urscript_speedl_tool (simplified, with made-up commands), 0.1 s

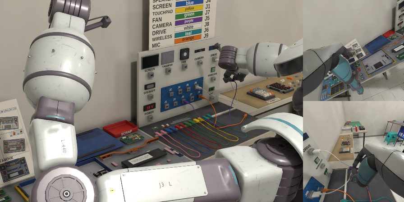R 394 684 1953, -20 82 54, 93 -2 36, 0, tips 24 43 133, 27 71 136, 9 56 78. L -241 405 1096, 0 100 0, 63 0 -78, 119, tips 21 14 152, 30 -130 154, 6 -130 154. Base. Camera 887, 1 38 93, 100 -1 0

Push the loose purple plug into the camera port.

right: speedl(in_tool([0.182, -0.112, -0.016, 0.17, -0.02, -0.25]), a=5)
right: rq_move(255)
right: set_thumb([0.000, 0.000, 0.000])
right: set_index([0.000, 0.000, 0.000])
right: set_middle([0.000, 0.000, 0.000])
left: speedl(in_tool([0.000, 0.000, 0.000, 0.00, 0.00, 0.00]), a=5)
left: rq_move(0)
left: set_thumb([0.000, 0.000, 0.000])
left: set_index([0.000, 0.000, 0.000])
left: set_middle([0.000, 0.000, 0.000])
set_base([0.000, 0.000, 0.00])
